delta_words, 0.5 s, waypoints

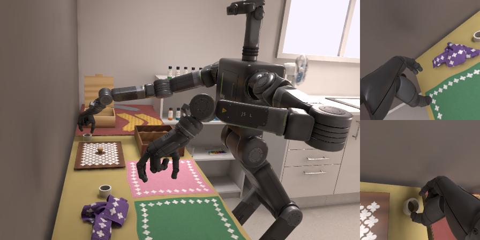R -465 530 1497, 0 100 0, -96 0 26, 29, tips 15 16 124, 15 77 125, 7 43 74, -10 40 66, -21 39 60. L -28 374 729, 0 100 -1, 97 0 25, 67, tips 15 -6 125, 24 -87 126, 7 -88 126, -10 -40 66, -21 -39 59. Base. Camera 587, 2 28 96, 100 -7 0

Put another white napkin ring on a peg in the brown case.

R right 1 down 17 ccw 1 open 6t500497500i500505500m500500499r500499500l500500500 L left 1 down 1 near 1 open 1t500500500i500500500m500500500r500500500l500500500 B500500500
